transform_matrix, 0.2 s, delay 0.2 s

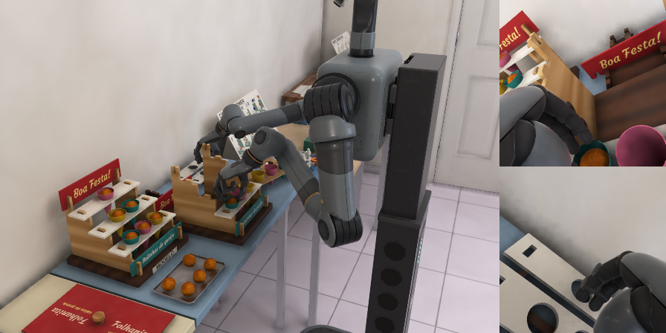R 663 -211 57, 0 1 -100, 100 4 0, 57, tips 16 10 124, 27 84 125, 6 84 125, -13 40 66. L 382 118 127, 3 1 -100, -93 -38 -3, 31, tips 16 -24 124, 26 -71 125, 6 -71 125, -13 -41 59. Base. Camera -256 1287 837, 40 -81 -42, -90 -44 -1
right matrix: -0.043 0.999 -0.001 0.663 0.999 0.043 0.005 -0.211 0.005 -0.001 -1.000 0.057; gripper: 0.057; thumb: 0.016 0.010 0.124; index: 0.027 0.084 0.125; middle: 0.006 0.084 0.125; ring: -0.013 0.040 0.066
left matrix: 0.379 -0.925 0.032 0.382 -0.926 -0.378 0.007 0.118 0.005 -0.032 -0.999 0.127; gripper: 0.031; thumb: 0.016 -0.024 0.124; index: 0.026 -0.071 0.125; middle: 0.006 -0.071 0.125; ring: -0.013 -0.041 0.059
base: 0.000 0.000 0.000

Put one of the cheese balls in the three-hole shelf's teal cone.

right gripper: 0.058; thumb: 0.017 0.010 0.124; index: 0.027 0.083 0.125; middle: 0.006 0.083 0.125
left matrix: 0.379 -0.925 0.029 0.382 -0.925 -0.379 0.007 0.118 0.005 -0.029 -1.000 0.131; gripper: 0.034; thumb: 0.016 -0.021 0.124; index: 0.026 -0.072 0.125; middle: 0.006 -0.072 0.125
